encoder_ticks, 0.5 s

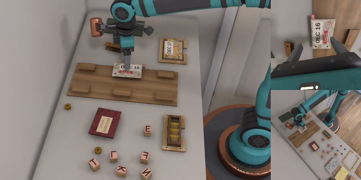R joints 33 -2 112 0 70 -24, 529 -305 66, 0 0 -100, 16 99 0, 89. Camera 795 606 906, -22 -64 -73, -95 30 2
2425,2028,3319,2048,2847,1775,89

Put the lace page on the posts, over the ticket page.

2395,2055,3297,2053,2837,1945,89
